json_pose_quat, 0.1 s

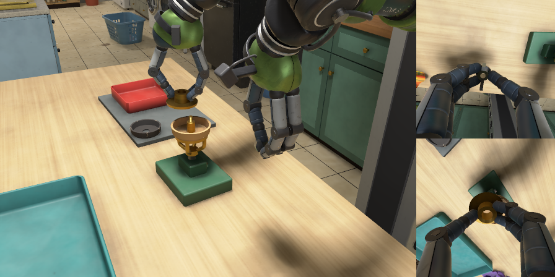R 592 87 1003, 0 0 -100, -95 32 0, 22, tips 0 -19 144, 12 19 146, -12 20 146. L 524 334 1012, 0 0 -100, 15 -99 0, 9, tips 0 11 145, 12 -15 147, -12 -15 147. Base. Camera 748 782 1292, -25 -84 -49, -96 29 -1
{"right": {"position": [0.592, 0.087, 1.003], "rotation": [0.002, -0.582, 0.813, -0.001], "gripper": 0.022, "thumb": [0.000, -0.019, 0.144], "index": [0.012, 0.019, 0.146], "middle": [-0.012, 0.020, 0.146]}, "left": {"position": [0.524, 0.334, 1.012], "rotation": [0.001, 0.997, 0.076, 0.000], "gripper": 0.009, "thumb": [0.000, 0.011, 0.145], "index": [0.012, -0.015, 0.147], "middle": [-0.012, -0.015, 0.147]}, "base": [0.000, 0.000, 0.000]}

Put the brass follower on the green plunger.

{"right": {"position": [0.584, 0.119, 1.001], "rotation": [0.002, -0.582, 0.813, 0.000], "gripper": 0.007, "thumb": [0.000, -0.012, 0.142], "index": [0.012, 0.012, 0.144], "middle": [-0.012, 0.013, 0.144]}, "left": {"gripper": 0.000, "thumb": [0.000, 0.002, 0.141], "index": [0.012, -0.007, 0.144], "middle": [-0.012, -0.006, 0.143]}}
